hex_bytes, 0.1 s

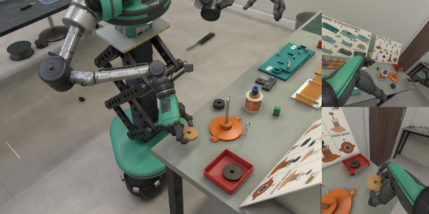R 39 725 671, 52 84 -13, -26 0 -97, 33, tips 15 14 111, 16 79 111, 6 44 64, -10 41 57, -22 41 52. L 323 533 1082, -57 49 -66, -74 4 67, 96, tips 15 12 123, 21 -106 124, 4 -106 125, -13 -107 122, -28 -104 102. Camera 779, -5 67 74, 100 7 0

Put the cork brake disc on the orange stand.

8EE78A79E82E8027BAD038008008008008008008008008008008008008008008008007FF801800800800000800800800800800800800800800800800800800800800
